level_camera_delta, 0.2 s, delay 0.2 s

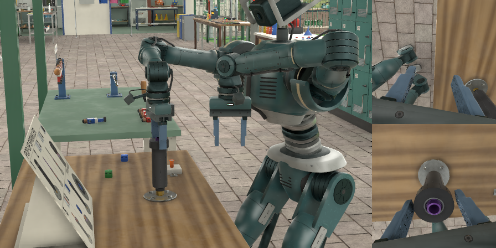R -85 439 1776, 0 100 0, -32 0 95, 67. L 115 406 1646, -1 100 0, -100 -1 3, 60. Base. Camera 608, 0 21 98, 100 1 0

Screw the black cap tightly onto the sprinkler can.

R500500500500502500484 L500500500500500500500 B500500500
